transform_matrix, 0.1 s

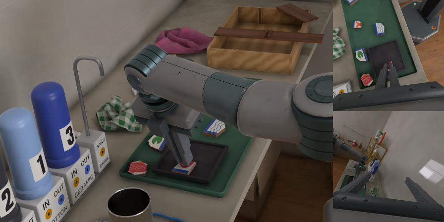R 544 -101 485, 67 72 -21, 73 -56 40, 128. L 614 314 46, -12 -29 -95, -92 38 0, 7. Base. Camera 430 1235 739, 19 -83 -52, -98 -17 -9
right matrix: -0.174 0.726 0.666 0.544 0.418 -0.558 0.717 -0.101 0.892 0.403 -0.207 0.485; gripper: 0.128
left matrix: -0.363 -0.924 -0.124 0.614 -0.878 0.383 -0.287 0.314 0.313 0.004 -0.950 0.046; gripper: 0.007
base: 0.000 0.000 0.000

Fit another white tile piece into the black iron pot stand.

right matrix: -0.175 0.725 0.666 0.544 0.417 -0.558 0.717 -0.102 0.892 0.404 -0.205 0.485
left matrix: -0.195 -0.979 -0.052 0.629 -0.937 0.202 -0.285 0.314 0.289 -0.007 -0.957 0.059; gripper: 0.000
